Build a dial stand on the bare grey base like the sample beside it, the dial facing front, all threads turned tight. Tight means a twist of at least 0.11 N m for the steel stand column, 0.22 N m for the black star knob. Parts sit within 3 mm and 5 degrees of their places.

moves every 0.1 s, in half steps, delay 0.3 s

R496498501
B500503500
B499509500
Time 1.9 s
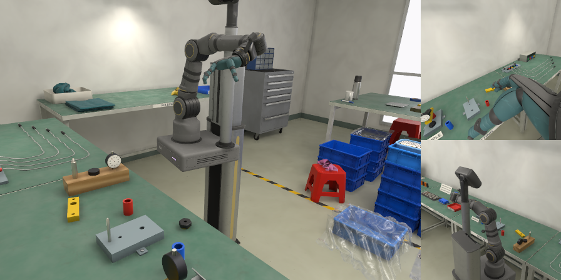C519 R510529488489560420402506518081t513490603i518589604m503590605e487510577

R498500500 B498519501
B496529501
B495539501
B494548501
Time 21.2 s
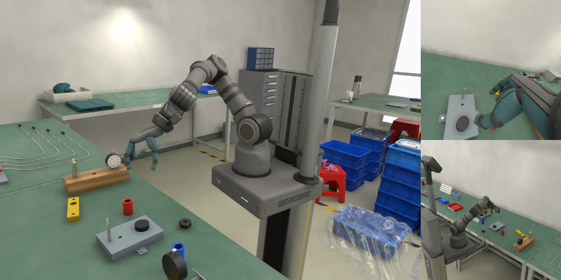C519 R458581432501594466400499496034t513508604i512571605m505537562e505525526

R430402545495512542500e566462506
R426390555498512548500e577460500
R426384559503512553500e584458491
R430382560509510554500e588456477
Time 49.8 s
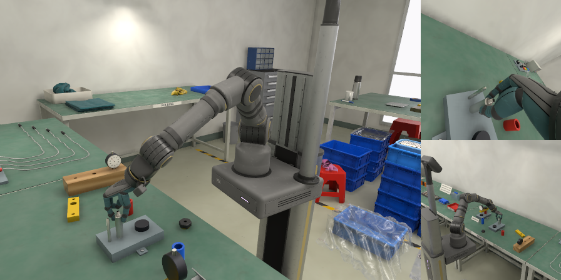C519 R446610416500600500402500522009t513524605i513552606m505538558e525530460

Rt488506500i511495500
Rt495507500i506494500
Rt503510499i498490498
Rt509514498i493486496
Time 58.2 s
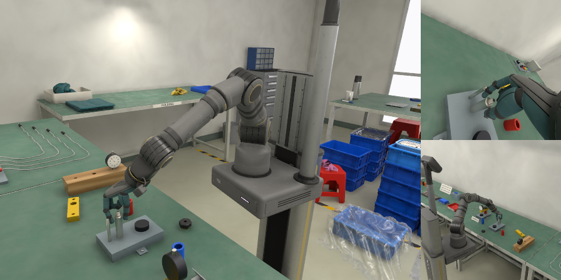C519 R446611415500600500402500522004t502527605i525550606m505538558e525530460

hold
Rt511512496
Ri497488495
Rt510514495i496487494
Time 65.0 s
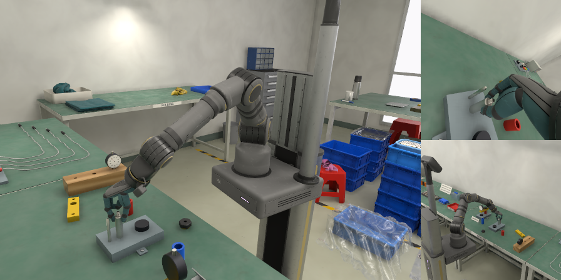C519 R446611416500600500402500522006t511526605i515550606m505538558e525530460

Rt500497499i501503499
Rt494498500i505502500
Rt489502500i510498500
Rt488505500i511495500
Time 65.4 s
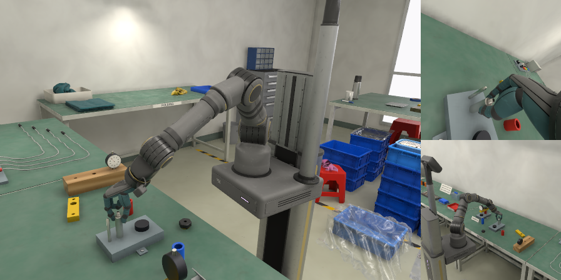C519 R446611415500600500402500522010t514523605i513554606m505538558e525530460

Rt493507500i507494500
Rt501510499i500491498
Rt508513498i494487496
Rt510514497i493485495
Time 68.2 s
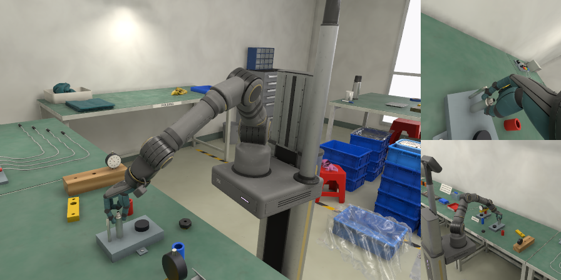C519 R446611415500600500402500522000t504530604i523547605m505538558e525530459

Rt511513495
Rt510515495
Ri498486494
hold
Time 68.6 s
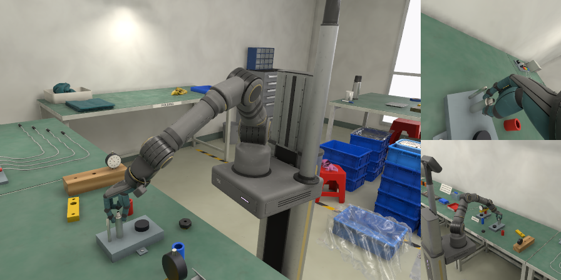C519 R446611415500600500402500522004t508527605i519549606m505538558e525530460

Rt503500500i498501500
Rt502497499i499504500
Rt501496499i499505500
Rt498497499i501503499
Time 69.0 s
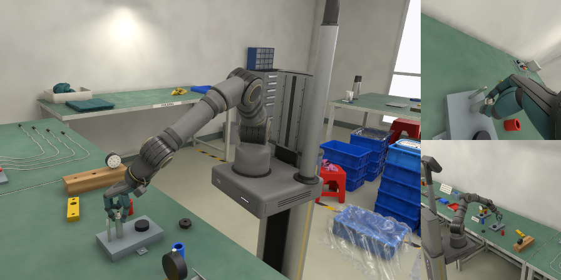C519 R446611416500600500402500522006t513526605i513551606m505538558e525530460

Rt492499500i506501500
Rt488503500i511497500
Rt488505500i511495500
Rt495507500i506493499
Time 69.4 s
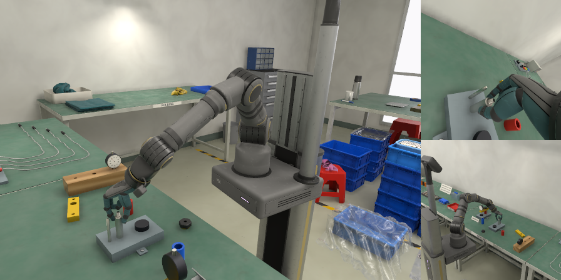C519 R446611415500600500402500522012t514522604i513555605m505538558e525530460

Rt503510499i498490498
Rt510514498i494486496
Rt510514497i493486495
Rt512509498i495490496
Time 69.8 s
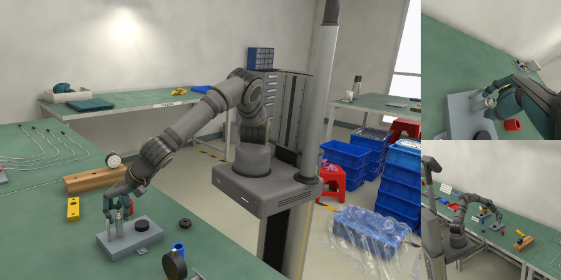C519 R446611415500600500402500522006t502526605i525551605m505538558e525530460

hold
Rt512510497i496489495
Rt511512496
Rt511513496i496488495
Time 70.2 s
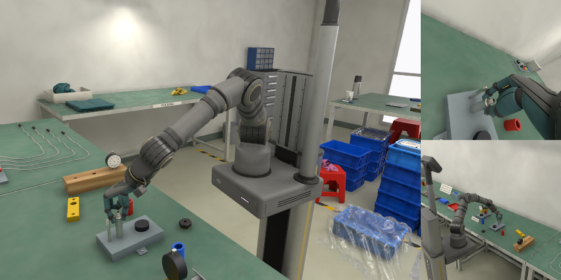C519 R446611415500600500402500522001t504530605i521547605m505538558e525530460

Rt510514495i496487494
Rt510515495
hold
Ri501485495
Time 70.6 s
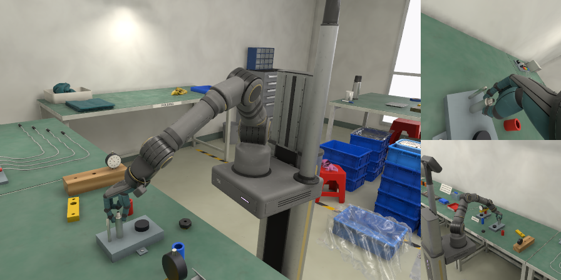C519 R446611416500600500402500522004t508527605i519549606m505538558e525530460

Rt503498499i499502500
Rt503495499i499505500
Rt500496500
Rt495498500i504502500
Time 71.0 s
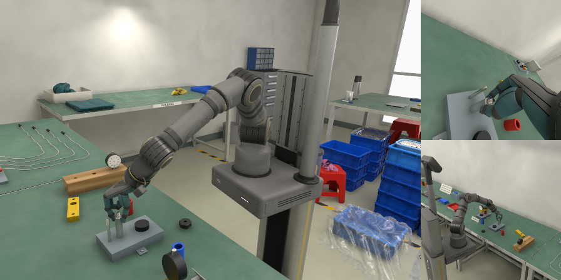C519 R446611416500600500402500522006t513526605i514551606m505538558e525530460

Rt489501500i509499500
Rt487505500i511496500
Rt492506500i508494500
Rt500509500i502492499
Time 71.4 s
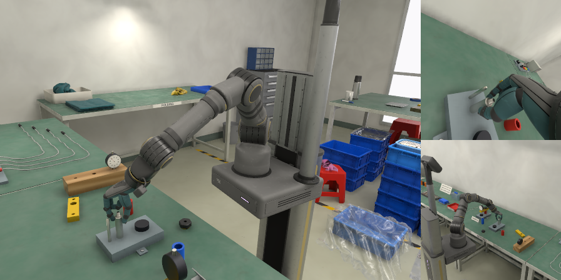C519 R446611415500600500402500522012t513522605i514555606m505538558e525530460

Rt507513499i495487497
Rt511514497i493485495
Rt512509498i495489496
R498500502t512509498i495490496
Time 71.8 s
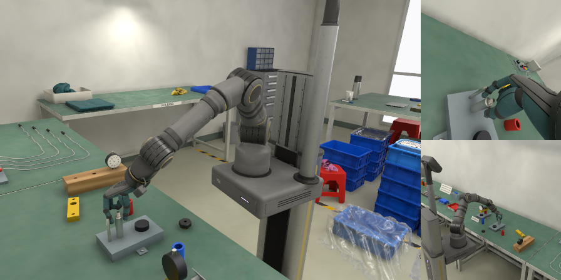C519 R446611415500600500402500522004t502528605i525549606m505538558e525530460

Rt512510497i495489495
hold
Rt511513495i496488494
Rt510514495
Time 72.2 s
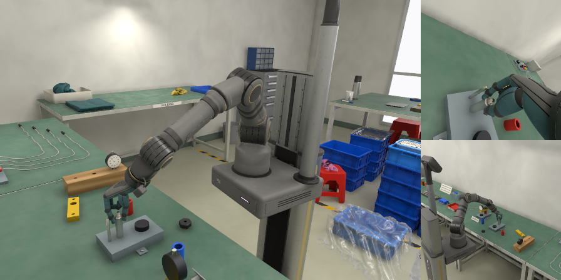C519 R446611416500600500402500522002t505529605i522547606m505538558e525530460

Rt510515494i497487494
hold
Rt507516495
Rt502500500i498501500
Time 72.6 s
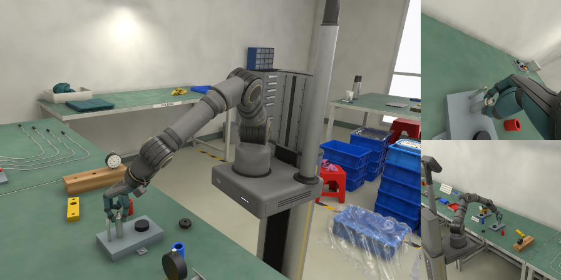C519 R446611416500600500402500522005t510526605i517550606m505538558e525530460

Rt502497500i498505500
Rt502496500
Rt498497500i502503500
Rt491500500i507500500
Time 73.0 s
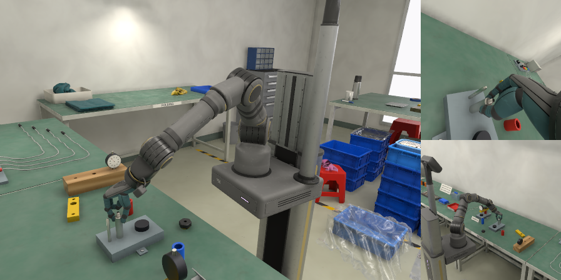C519 R446611416500600500402500522007t513525605i514551606m505538558e525530459

Rt487503500i511497500
Rt489505500i511495500
Rt496508499i504493499
Rt505512499i497489498
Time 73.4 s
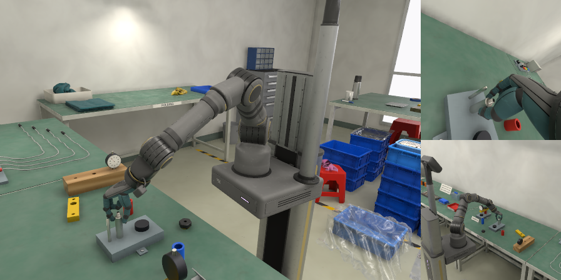C519 R446611415500600500402500522012t511522605i516555606m505538558e525530459

Rt510514497i493486495
Rt512510498i494489496
Rt512509498
Rt512510498
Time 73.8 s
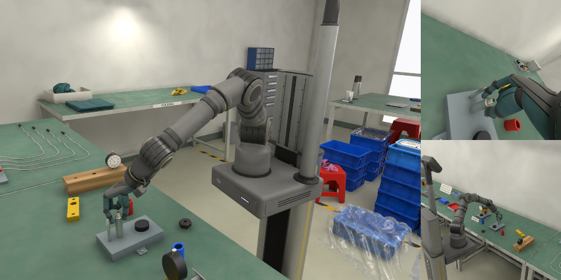C519 R446611416500600500402500522001t503529605i524547605m505538558e525530459

Rt511511497
Rt511513496i496488495
Rt511513495
Rt511514495
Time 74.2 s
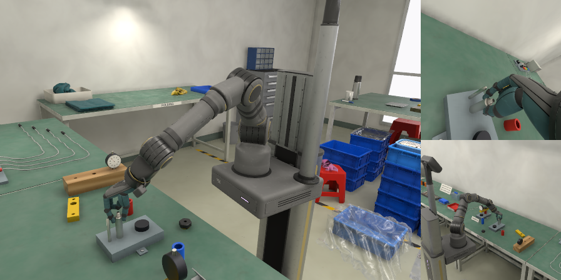C519 R446611416500600500402500522003t506528605i521548606m505538558e525530460

Ri497486494
Rt509516494
Rt505500500i497501500
Rt503498499i500503500
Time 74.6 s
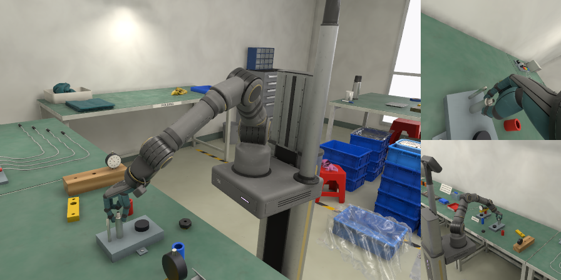C519 R446611416500600500402500522005t509526605i518549606m505538558e525530459

Rt502496500i499505500
Rt500497500i501504500
Rt494499500i506502500
Rt489502500i510498500
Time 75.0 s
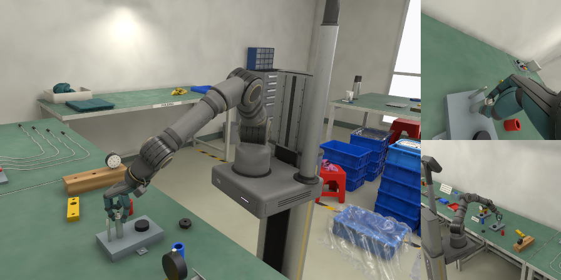C519 R446611416500600500402500522009t514524605i513552606m505538558e525530459

Rt488505500i511495500
Rt492506500i506494500
Rt501510499i500491498
Rt508513498i494487496
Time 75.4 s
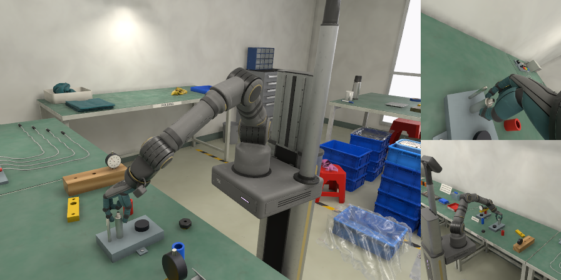C519 R446611415500600500402500522012t509522605i519555606m505538558e525530459

Rt511514497i494486495
Rt512509498i495490496
Rt512509498
Rt512510497i495489495
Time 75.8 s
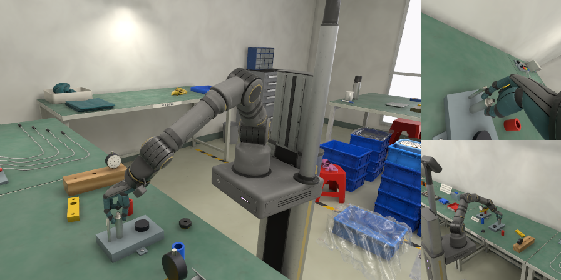C519 R446611416500600500402500522000t503530605i523547605m505538558e525530459

Rt511512496i495489495
hold
R500500500t510514495
Rt510515495i498486495
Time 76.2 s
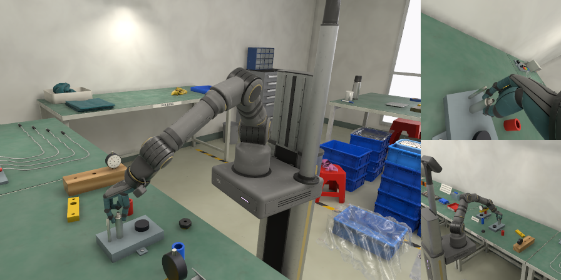C519 R446611416500600500402500522003t506528605i521548605m505538558e525530460

hold
Rt508516494
Rt504499500i497502500
Rt503496500i497505500
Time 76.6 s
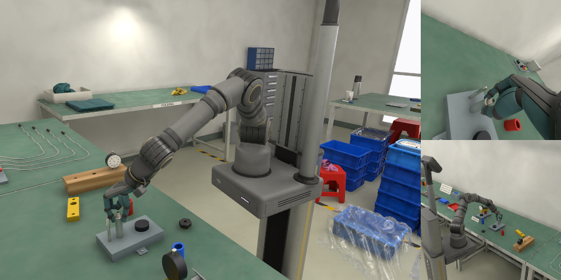C519 R446611416500600500402500522005t510526605i517550606m505538558e525530459

Ri498505499
Rt497497499i503503499
Rt491500500i509500500
Rt487504500i511496500
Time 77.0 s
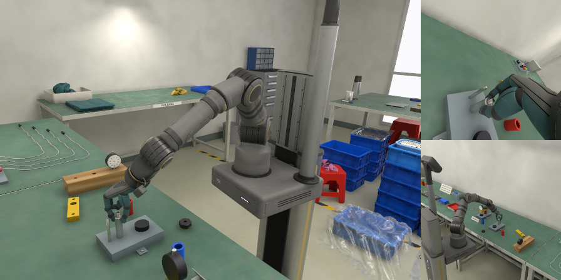C519 R446611415500600500402500522009t514524605i513553606m505538558e525530459

Rt490506500i509494500
Rt497508499i502492499
Rt506512498i496488497
Rt510514497i493485495
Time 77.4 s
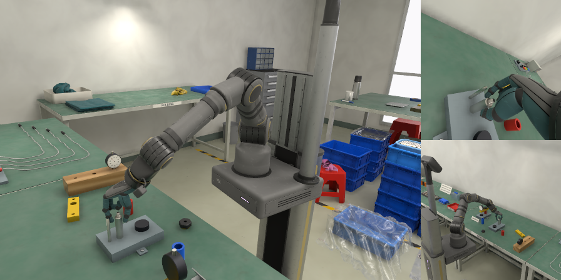C519 R446611415500600500402500522011t506523605i521554606m505538558e525530459

Rt512509499i495489497
Ri495490496
Rt512510498
Rt511511497i495489495
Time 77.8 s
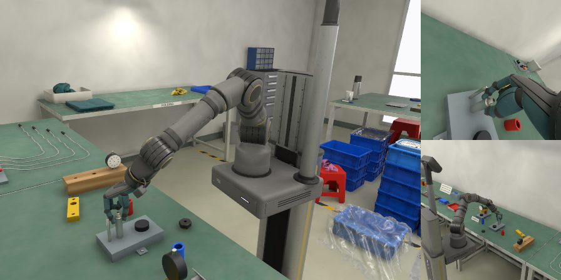C519 R446611415500600500402500522000t504530604i523547605m505538558e525530459

Rt511513496
Rt511514495i497487494
Ri497486494
Rt510515494
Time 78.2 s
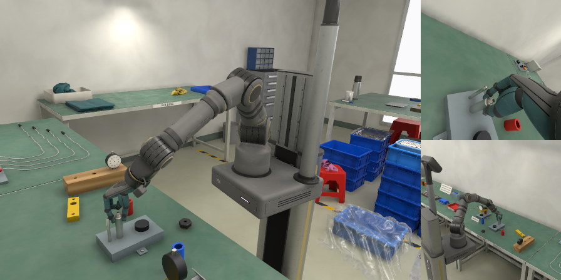C519 R446611415500600500402500522003t506528605i520549606m505538558e525530459

Rt508516494
Rt503500499i500501500
Rt501497500i500504500
Rt501496500i500505500
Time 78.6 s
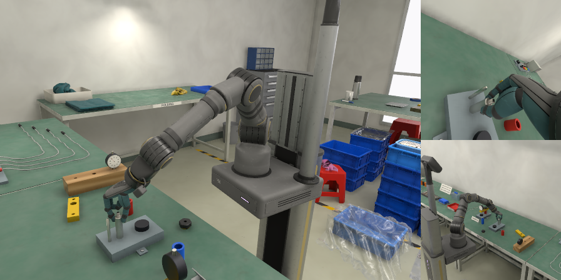C519 R446611415500600500402500522006t512526605i513551606m505538558e525530459

Rt498497500i502503500
Rt492499500i506501500
Rt488503500i510497500
Rt488505500i510495500
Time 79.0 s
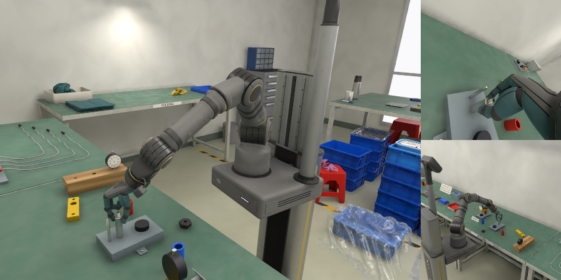C519 R446611415500600500402500522010t515523605i513554606m505538558e525530459

Rt494507499i505493499
Rt503510499i499490498
Rt509514498i494486496
Rt511514497i494486495
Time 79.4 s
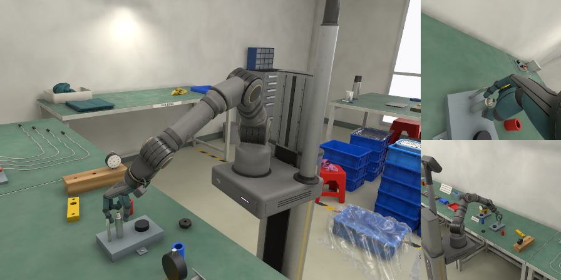C519 R446611415500600500402500522009t504524605i523553606m505538558e525530459

Rt512509498i495490496
Rt512509498
Rt512510497i495489495
Ri495489494
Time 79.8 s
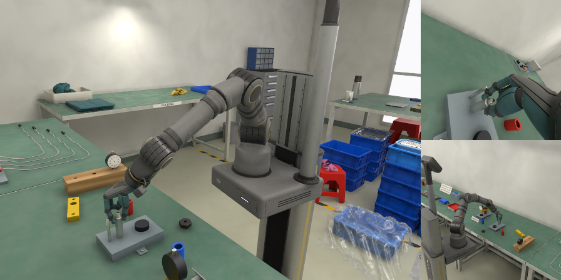C519 R446611415500600500402500522000t504530605i523546605m505538558e525530459

Rt511513495i495488494
Rt511514495
Ri497487495
Rt511515495i498486495
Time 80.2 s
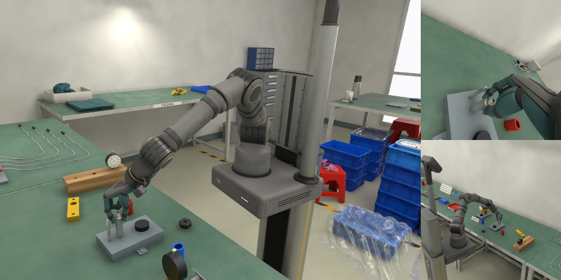C519 R446611416500600500402500522003t506528605i521548605m505538558e525530459

hold
Rt508497500i498503500
Rt508495500i498506500
Rt505496500i499505500
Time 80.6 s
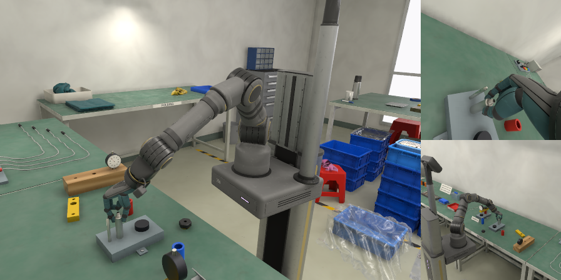C519 R446611415500600499402500521005t507527604i515550606m505538558e525530459

Rt497498500i504502500
Rt490501500i509499500
Rt488504500i512496500
Rt491506500i508494500
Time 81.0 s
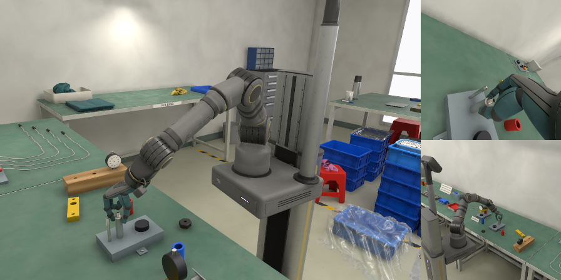C519 R446611415500600500402500522011t514523604i513555606m505538558e525530459

Rt499509500i501491499
Rt507513498i495487496
Rt511514497i493485495
Rt512509498i494490496
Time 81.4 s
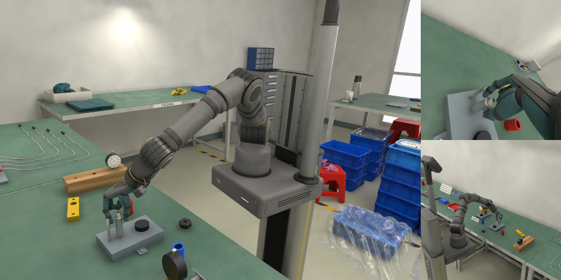C519 R446611415500600500402500522007t502525605i525552606m505538558e525530459

Rt512509498
hold
Rt512511497i496489495
Rt513512496
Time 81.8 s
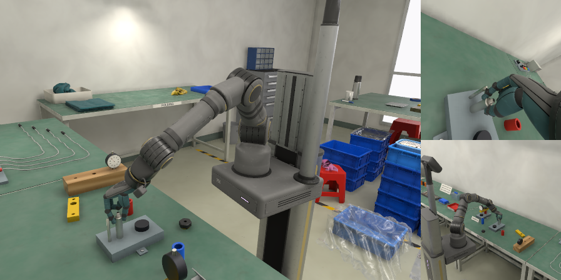C519 R446611415500600500402500522000t504530605i522547606m505538558e525530459

hold
Rt514513496i497488495
Rt514514496i497487495
hold
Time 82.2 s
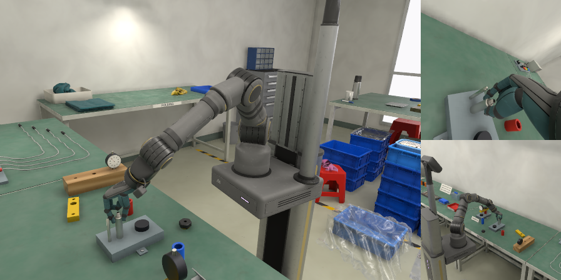C519 R446611415500600499402500521002t504529604i518548606m505538558e525530459

Rt511511497i500489496
Rt511503499i499497498
Rt512495501i498505500
Rt511494501i497506500
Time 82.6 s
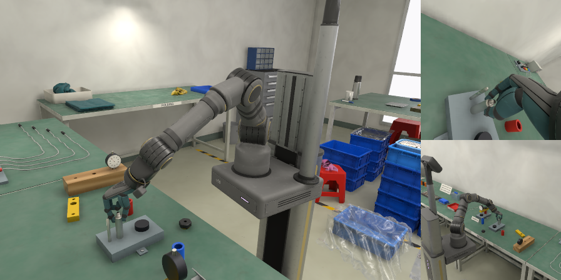C519 R445611415500600499402500521004t504528604i514549606m505538558e525530459

hold
Rt501498500
Ri500501500
R498500502
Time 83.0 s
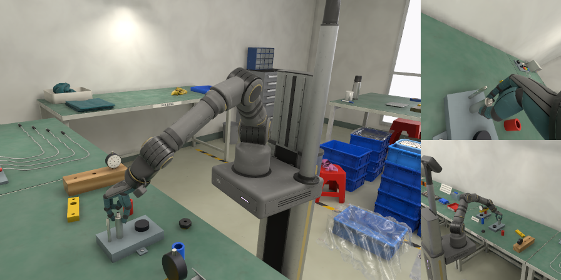C519 R446611415500600500402500522011t514522605i513554606m505538558e525530460

Rm500500501
Rt498501500i500501500m500500502
R500500502m500498504
R500500502496500501500t499500500i500502500
R500502502483500504500
R499502504469500506500t500499500m500500501
R501502506459500509500
